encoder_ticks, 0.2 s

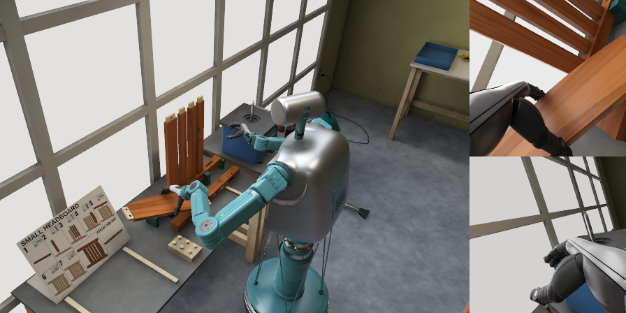R joints 32 41 -45 125 -34 -79 137, 574 -237 282, 89 27 -37, 38 -89 27, 59, tips 15 9 125, 21 84 126, 4 84 125. L joints 47 67 -56 121 15 -56 42, 539 321 187, 34 28 -90, -91 34 -24, 96, tips 16 11 123, 22 -110 122, 5 -108 125. Torso joints 242. Base. Camera -380 1364 1474, 40 -70 -59, -85 -53 6
2409,2509,1535,3465,1665,1152,3604,59,15,9,125,21,84,126,4,84,125,2581,2807,1410,3430,2220,1408,2525,96,16,11,123,22,-110,122,5,-108,125,242,0,0,2048

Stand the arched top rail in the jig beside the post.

2414,2564,1518,3478,1738,1188,3541,60,15,9,125,21,84,126,4,84,125,2592,2734,1386,3509,2111,1299,2490,89,15,-25,125,20,-80,128,5,-91,126,243,0,0,2048
